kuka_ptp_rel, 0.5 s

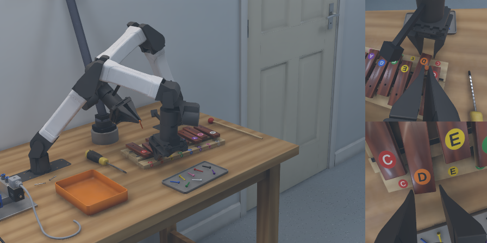R joints 41 42 69 75 84 52, 324 4 38, -14 3 -99, 19 98 0, 40. L joints 87 20 98 75 141 -94, 236 -18 148, 77 18 -61, 0 -96 -28, 7. Camera 1628 -1034 796, -70 61 -36, 67 74 -4

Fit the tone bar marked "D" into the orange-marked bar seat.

R: PTP_REL {A1 0.63, A2 -0.52, A3 1.02, A4 -0.37, A5 0.00, A6 0.17}
L: GRIP(0.0)
